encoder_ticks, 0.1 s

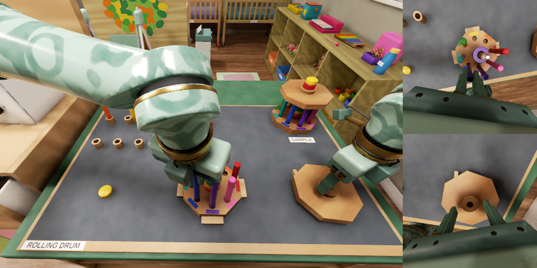R joints 125 73 -115 132 -118 100 4, 392 -302 74, 0 1 -100, 41 -91 0, 60. L joints 122 17 -94 126 -114 96 55, 372 9 137, 16 -7 -98, -41 -91 0, 13. Torso joints 225. Base. Head 0 46. Camera 197 0 439, 69 0 -73, 0 -100 0
3472,2874,744,3555,704,3180,2092,60,3432,2245,981,3477,755,3139,2672,13,225,0,0,2048,2048,2576

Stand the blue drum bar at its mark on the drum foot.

3472,2873,744,3555,704,3180,2092,60,3429,2245,978,3478,752,3137,2674,0,225,0,0,2048,2048,2577
